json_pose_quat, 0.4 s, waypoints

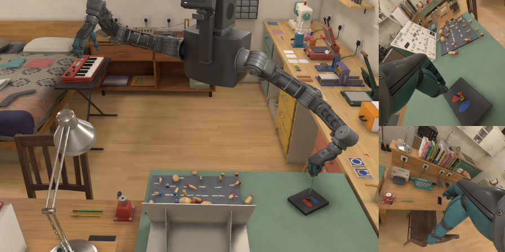R 477 -434 609, 0 0 -100, 100 0 0, 96, tips 15 -12 123, 21 106 124, 4 106 125, -13 107 122. L 271 658 174, 2 0 -100, -70 71 -2, 0, tips 16 -38 124, 16 -55 126, 7 -44 69, -10 -40 61. Base. Camera 1622 820 1186, -73 -44 -52, -52 86 0
{"right": {"position": [0.477, -0.434, 0.609], "rotation": [0.001, -0.707, -0.707, 0.000], "gripper": 0.096, "thumb": [0.015, -0.012, 0.123], "index": [0.021, 0.106, 0.124], "middle": [0.004, 0.106, 0.125], "ring": [-0.013, 0.107, 0.122]}, "left": {"position": [0.271, 0.658, 0.174], "rotation": [0.010, -0.381, 0.924, -0.005], "gripper": 0.000, "thumb": [0.016, -0.038, 0.124], "index": [0.016, -0.055, 0.126], "middle": [0.007, -0.044, 0.069], "ring": [-0.010, -0.040, 0.061]}, "base": [0.000, 0.000, 0.000]}

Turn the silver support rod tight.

{"left": {"position": [0.273, 0.657, 0.176], "rotation": [0.011, 0.072, 0.997, 0.000], "thumb": [0.015, -0.043, 0.123], "index": [0.017, -0.049, 0.124], "middle": [0.007, -0.044, 0.066], "ring": [-0.010, -0.041, 0.059]}, "base": [0.000, 0.000, -0.001]}
